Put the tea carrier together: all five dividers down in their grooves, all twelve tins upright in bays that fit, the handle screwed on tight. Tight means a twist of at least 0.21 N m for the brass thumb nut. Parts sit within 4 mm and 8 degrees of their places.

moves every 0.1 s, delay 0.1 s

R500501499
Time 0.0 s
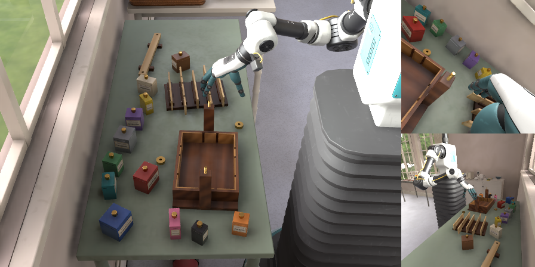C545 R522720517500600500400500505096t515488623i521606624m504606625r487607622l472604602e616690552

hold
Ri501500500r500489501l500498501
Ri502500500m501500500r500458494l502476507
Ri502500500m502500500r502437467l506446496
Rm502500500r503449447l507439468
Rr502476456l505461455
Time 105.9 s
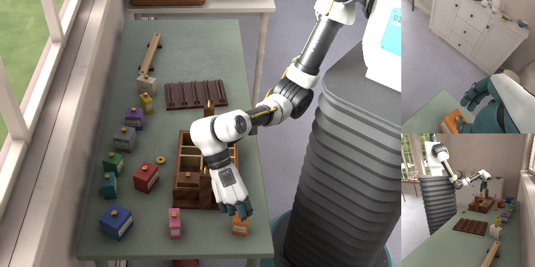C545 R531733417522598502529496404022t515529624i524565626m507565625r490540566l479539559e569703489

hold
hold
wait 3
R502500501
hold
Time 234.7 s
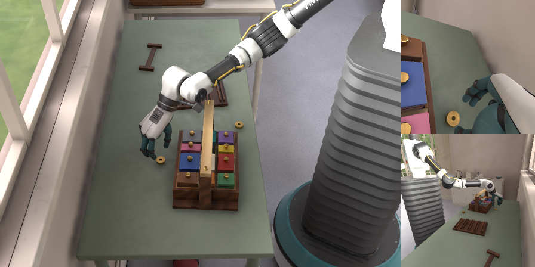C545 R473746479500600500432501427042t515518624i524575626m506575625r490540566l479539560e557685539

hold
R501500500500500500500
hold
hold
R501510500
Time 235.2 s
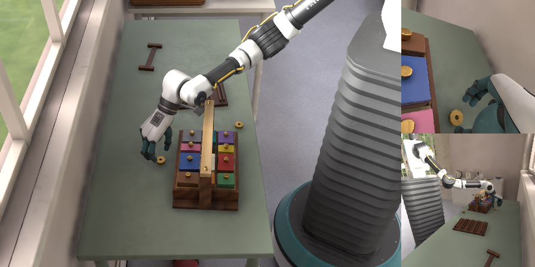C545 R473748479500600500432500426042t515518624i524575626m506575625r490540566l479539560e557686537

R501518501t500505500i500494500m500496500
R501521500
R500515500t500505500i500494500m500495500
R501510499t500504500i500494500m500496500
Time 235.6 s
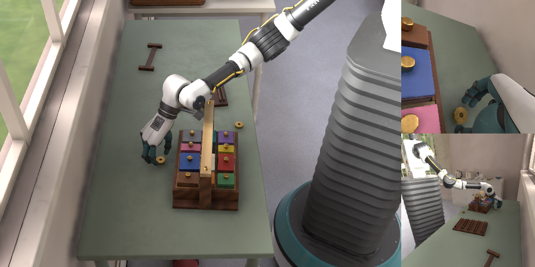C545 R473753479500600500432500426035t515522624i524570626m506572625r490540566l479539560e557686534

Rt500504500i500494500m500496500
Rt500504500i500494500m500496500
Rt500502500i500494500m500496500
R502500501t500500499i500499499m500496500
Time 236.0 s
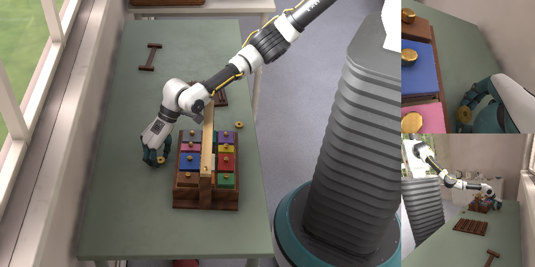C545 R473755479500600500432500426026t515525625i524564626m506567625r490540566l479539560e558686532

Rm500496500
Rm500495500
Rm500498500
R501494500t501505500i499498500
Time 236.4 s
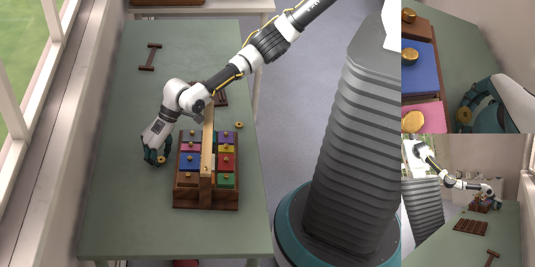C545 R473756479500600500432500426025t515524624i524564625m506563625r490540566l479539560e558686533

R501485500t501510498i499496499m500498498r500500497l501501498
R501471499500496500500
R503459497500490500500i500494498m500496498r500500497l501500497
R505453495500484500500t500507499i500495499r500500497l500500497
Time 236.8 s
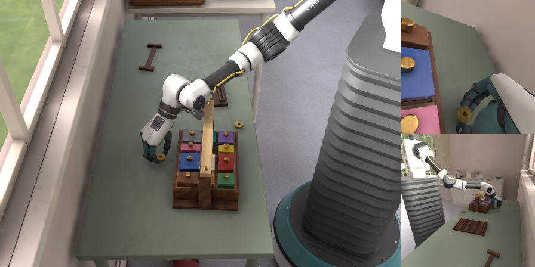C545 R473750479500600500433500425022t515526624i523563625m506563625r490540564l479539558e557686536

R508454493500481500500t500508499i499494499
R510457490500480499500i499495499r500500497l500500498
R512459486500480499500r500500497l501501498
R514460482500480500500l501501498
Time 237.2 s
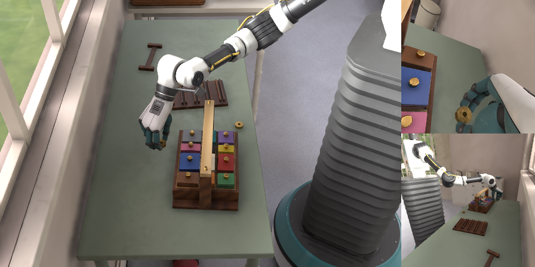C545 R475733477499600500452500412022t515525624i524563625m507562625r490540560l479539555e552681543

R517464480500479500500
R520468477500479499500r500501498l500500498
R521471475500479499500
R523476473500480500500
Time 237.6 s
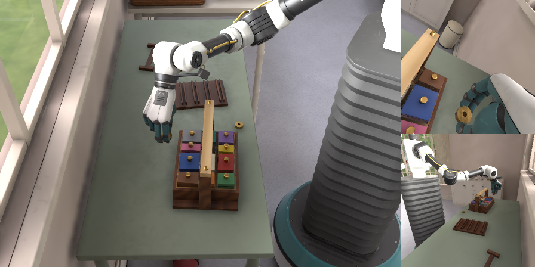C545 R481718469500600500478500402022t515525624i524563625m507562625r491540558l479540553e549676540

R524480471500480500500t500508498i499496499m500497499r499501499l500501499
R526483470500480500500t500507499m500498500r499502500
R526487469500480499500t500506499i499497499l500501501
R527490469500480500500t501506499r500501501
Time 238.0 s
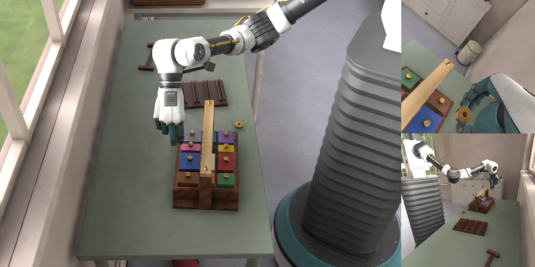C545 R490710458499600500505500400022t514526624i524563625m507562625r490542556l479541551e549676530

R527492469500480500500r500500501
R528494468500480500500
R529497466500481500500
R526503469500484500500
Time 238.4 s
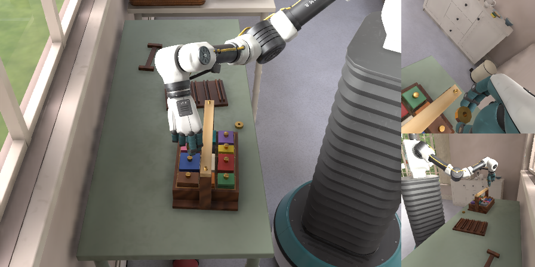C545 R500707446500600500532500405023t515525625i523563625m507562625r490542558l478541552e551675516

R519512479500491500500
R510515490
R505510497500499500500
R502503500
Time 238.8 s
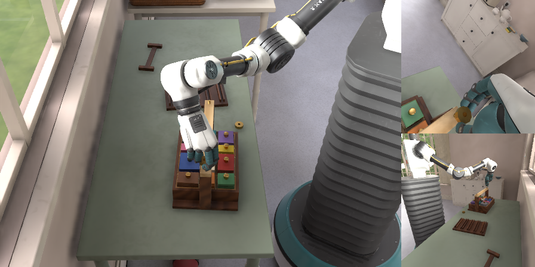C545 R507709437500600500546500411023t515525625i523563625m507562625r490542558l478541552e555675506

hold
hold
Rt500507498i500496499m499497499
R502501500t500508498
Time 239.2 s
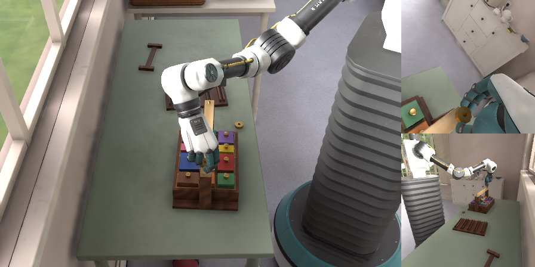C545 R508711436500600500546500411023t515525625i523563625m507562625r490542558l478541552e555675505

R502502501r500500499
R501504501i499495499l500500499
R501504501
R501504500500501500500
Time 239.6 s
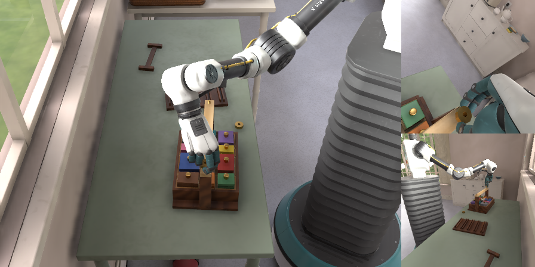C545 R508712436500600500546500411022t514526624i524563626m506562625r490542557l478541552e555675505

R502504501500507500500
R502503501500515500500
R501501501500527500500
R501500501500537500500
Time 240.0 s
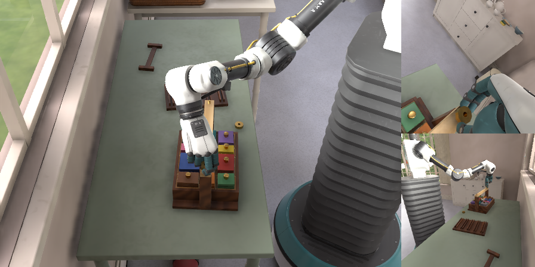C545 R508713436500600500534500406022t514526624i524563626m506563626r490542557l478541552e556677508

R501500501500546501500
R502500501500551501500t502508498m500496498r500501499
R502500500500553500500t503509498m500495498
R502500500500553500500t503511498i499494498m500494497
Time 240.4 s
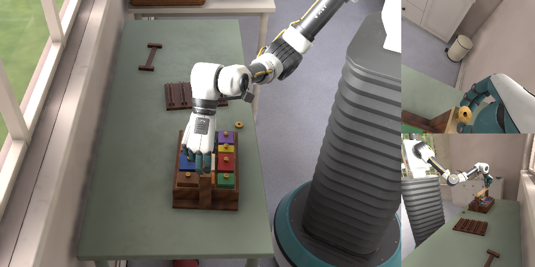C545 R508713436500600500473500404022t514526624i524563626m506563626r490543557l478541551e564688515

R502500500500554500500
R502500500500555501500
R502500500501554500500
R502500500501554500500
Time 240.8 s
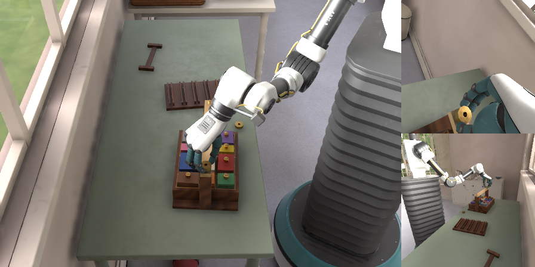C545 R508713437500600499421500438022t514526624i524563625m506563625r490543556l478541551e576694508

R502500499501554500500
R502500499501554500500
R502499499501554500500
R502499499501553500500
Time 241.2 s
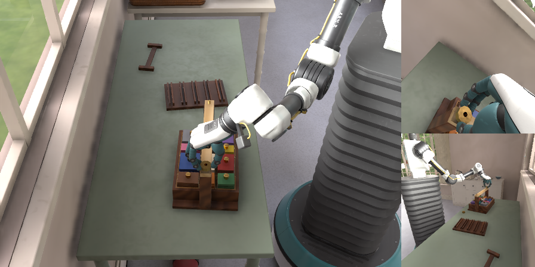C545 R508713437500600499401500515022t514526624i524562625m506563625r490543556l478541551e583690494

R502499499501550500500
R502499499501545500500
R502499499501535500500
R502499499500524499500
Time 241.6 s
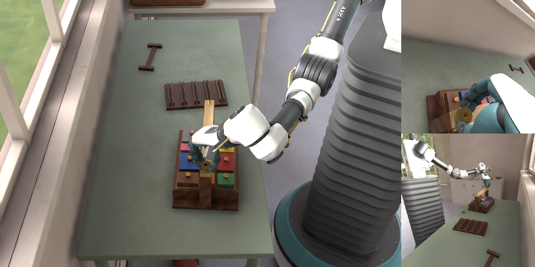C545 R508713437499600500430499571022t514526624i524562625m506563625r490543556l478541551e580676480

R502499499500513499500
hold
hold
hold
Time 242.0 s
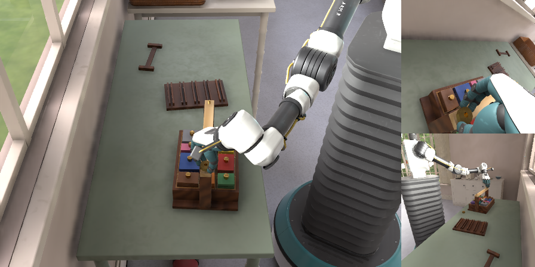C545 R508713437499600500442499582021t514527624i524562625m506563625r490543556l478541551e577668476

R503500500500492499500t502505499i500497499m500496499
R503500500500483499500t499500500i500499500m500499500
R502501500500469499500t500498500i500502500m500502500
R502501500500458500500t499496500i500504500m500504500
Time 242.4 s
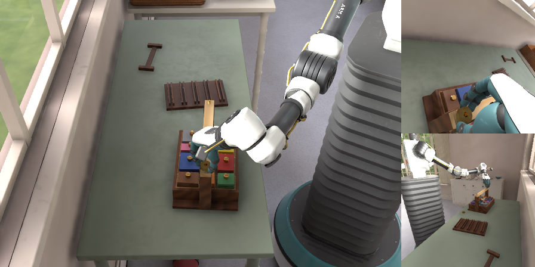C545 R508713437500600500431500573023t514526625i524563625m506564626r490543556l478541551e578672478

R502501500500448500500
R502500501500442500500
R501500501500440500500t500501500
R501500501500440500500i500502500m500501500r500499501l500500501
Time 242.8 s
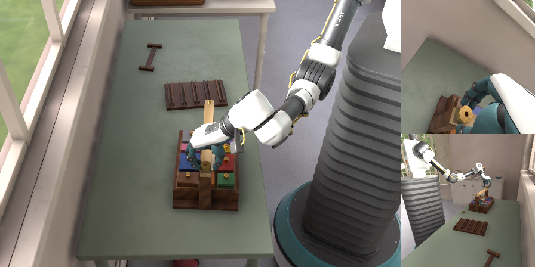C545 R508713436500600500401500511030t514522624i524566625m506568626r490543556l478541551e583687490

R501500500500439500500r500498503
R501500500499438500500t501501500r500499503l501498505
R501500500499439500500r500499506l500499503
R501500500499439500500r500499505l500499502
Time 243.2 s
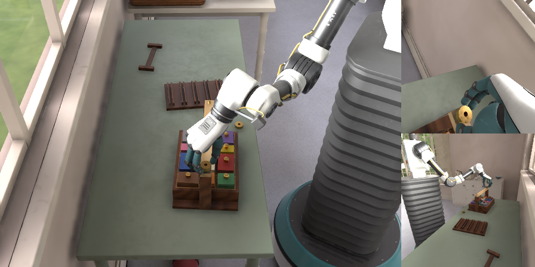C545 R508713437500600501424500435030t514524624i524568625m506568626r490542559l478540554e578694506

R501500500500441499500r500500504l501498503
R501500500500441499500r500500502
R501499500500443499500r500500502
R501499500499444498500l500500501
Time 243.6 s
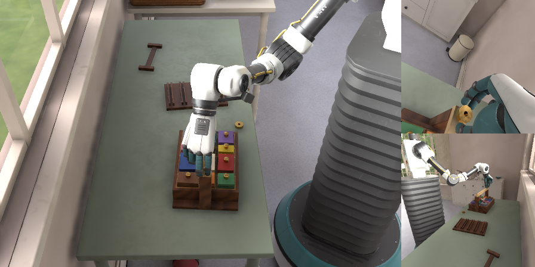C545 R508714436499600501493501400030t515524624i524568625m506568626r490541564l479538558e564688514

R501499501500449498500l500501501
R501499501500456499500r500500501
R502499500500462500500t500506500i500495500m500494500l500501501
R502499500500469500500
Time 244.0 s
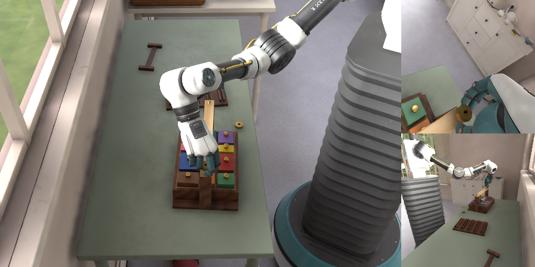C545 R507714437499600501555501417029t515524624i524568625m506568626r490541566l479539559e555674504

R502499501500479500500i500495500m500494500
R502499501500496500500t500503499i499499499m500499499
R502500501500512500500t500507498i499497499m500497498r500500499l500500499
R502500502500526500500t500512497i499495499m500495498r500500497l500500497
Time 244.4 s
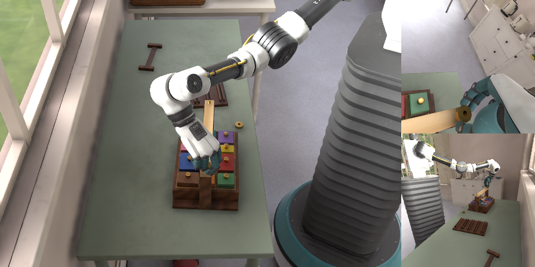C545 R508713436500600500571500430024t515527625i524565625m506565626r490541566l479539559e553663495

R501500501500533500500t501513497i499494499m500494498l501500497
R502500501500540500500r500500497
R502500500500547500500t502511497i499494498m500493497r500500497l501501498
R502500500499553501500l501501498
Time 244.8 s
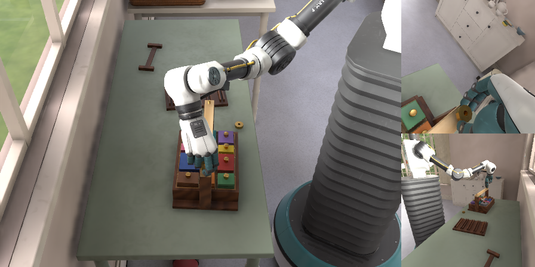C545 R508713437500600501532501405022t514529624i524565626m506565626r490541563l479539556e556677507

R502500500499557501500r500500497l500500498
R502500500499557500500r500500497l500500498
R502500500500559500500
R501499499500561500500t503511497r500501497l500501498
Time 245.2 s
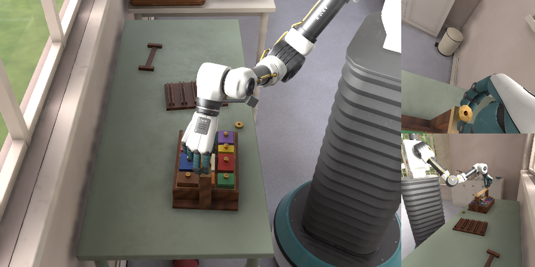C545 R508714437501600500458500409022t514528624i524564625m506565626r490541559l479540553e566690515

R501499499501561501500
R501499499501561501500
R502499500501561501500r499501499l500501499
R501499499501560501500
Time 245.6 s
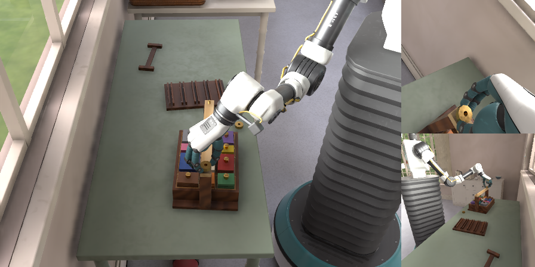C545 R508714437501600499405500468022t514528624i524564625m506564625r490541557l479541552e580694504

R501499499501561500500
R501499499501559500500
R501499499501556500500
R501499499501549501500
